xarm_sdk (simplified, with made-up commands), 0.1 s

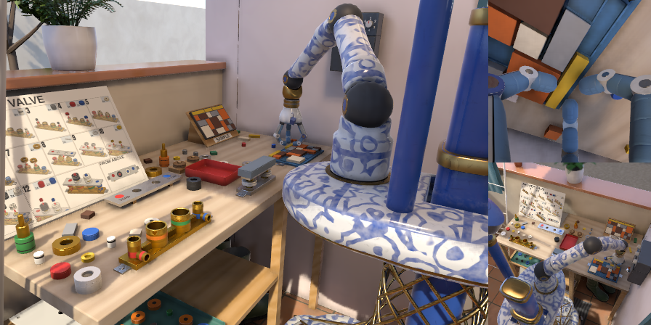R 414 -393 798, 0 -1 -100, 100 -3 0, 25, tips 0 -23 132, 16 10 132, -17 10 132. Base. Camera -123 893 1193, 47 -82 -32, -86 -50 3
arm.set_servo_cartesian([413.7, -392.5, 797.9, -179.8, 0.3, 88.4])
arm.set_gripper_position(152)
arm.move_thumb(0.0, -23.4, 132.1)
arm.move_index(15.9, 10.4, 131.8)
arm.move_middle(-16.7, 10.5, 131.7)
base.move(0.0, 0.0, 0.0)

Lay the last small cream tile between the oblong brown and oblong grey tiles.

arm.set_servo_cartesian([414.0, -390.4, 808.6, -179.8, 0.3, 88.4])
arm.set_gripper_position(179)
arm.move_thumb(0.0, -26.4, 132.0)
arm.move_index(19.9, 12.4, 131.8)
arm.move_middle(-20.7, 12.5, 131.7)
base.move(0.1, -0.1, 0.0)
